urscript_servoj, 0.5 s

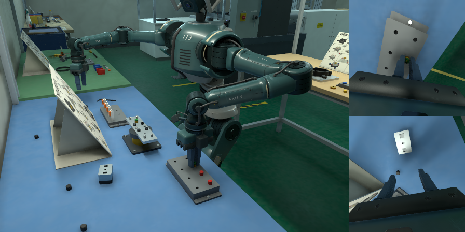R joints 87 54 -89 83 -91 88 -121, 523 -338 107, 1 1 -100, -50 -87 -1, 58. L joints 91 102 -107 124 81 -76 -59, 282 438 44, 1 0 -100, -99 -14 -1, 13. Torso joints 416. Base. Camera 660 1094 556, -38 -82 -42, -91 42 1
servoj([1.5256, 0.9373, -1.5560, 1.4425, -1.5910, 1.5378, -2.1139]) # right
rq_move(119) # right
servoj([1.5873, 1.7748, -1.8734, 2.1642, 1.4056, -1.3289, -1.0259]) # left
rq_move(225) # left
set_torso([0.416])
set_base([0.000, 0.000, 0.0000])

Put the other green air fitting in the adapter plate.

servoj([1.5253, 0.9367, -1.5561, 1.4411, -1.5909, 1.5377, -2.1147]) # right
servoj([1.6191, 1.7310, -1.7855, 2.2147, 1.4638, -1.4346, -0.9438]) # left
rq_move(255) # left
set_base([0.000, 0.000, -0.0002])
